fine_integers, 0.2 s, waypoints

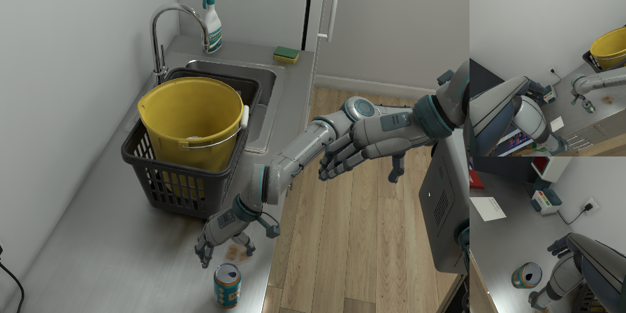R 616 185 182, -10 -3 -99, 95 30 -10, 88, tips 15 -4 122, 21 98 121, 4 99 123, -13 100 120, -28 98 101. L 392 251 548, 13 0 -99, -99 0 -13, 93, tips 15 10 122, 21 -103 119, 4 -105 123, -13 -106 119, -28 -102 98. Camera 537 826 1100, 7 -72 -69, -99 -10 1
61551,18455,18192,-18114,-24824,1221,8790,1526,-430,12166,2134,9811,12076,419,9910,12309,-1271,9959,11973,-2835,9756,10056,39221,25058,54846,-21552,21508,-1399,9310,1497,970,12203,2128,-10340,11906,400,-10492,12290,-1257,-10561,11937,-2829,-10153,9841

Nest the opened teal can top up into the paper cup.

61511,18843,16392,-17686,-25147,1239,8789,1518,-440,12160,2139,9832,12098,419,9891,12311,-1276,9941,11977,-2840,9759,10054,39236,24958,54874,-21550,21506,-1399,9310,1497,970,12202,2128,-10339,11906,400,-10491,12290,-1257,-10562,11937,-2829,-10152,9841
